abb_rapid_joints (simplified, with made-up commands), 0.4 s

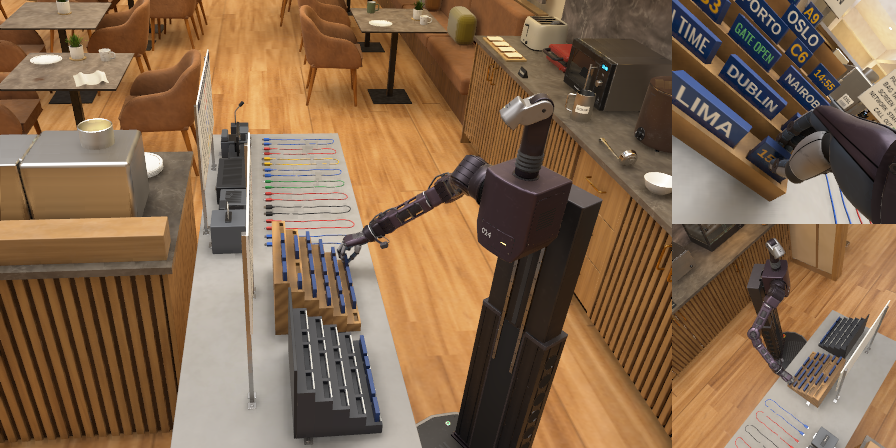R joints -45 40 23 70 -22 9 78, 188 -571 65, 24 -13 -96, 85 -46 27, 8, tips 13 28 104, 21 49 106, 5 50 105, -8 34 53, -17 33 48. Torso joints 906. Base. Camera 1283 876 1379, -49 -68 -54, -83 56 4
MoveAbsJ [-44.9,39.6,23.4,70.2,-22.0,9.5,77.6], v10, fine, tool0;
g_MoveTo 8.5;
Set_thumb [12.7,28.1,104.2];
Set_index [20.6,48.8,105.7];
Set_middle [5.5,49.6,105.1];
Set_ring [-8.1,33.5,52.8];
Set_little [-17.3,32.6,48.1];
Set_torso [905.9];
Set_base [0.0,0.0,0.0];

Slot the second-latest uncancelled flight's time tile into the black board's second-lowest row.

MoveAbsJ [-59.2,40.3,27.7,91.1,-18.9,-2.5,80.5], v300, fine, tool0;
g_MoveTo 0.0;
Set_thumb [13.7,37.2,102.1];
Set_index [18.6,42.8,103.7];
Set_middle [5.2,46.1,103.9];
Set_ring [-8.0,33.6,49.6];
Set_little [-17.4,32.9,44.9];
Set_base [0.0,0.1,0.0];
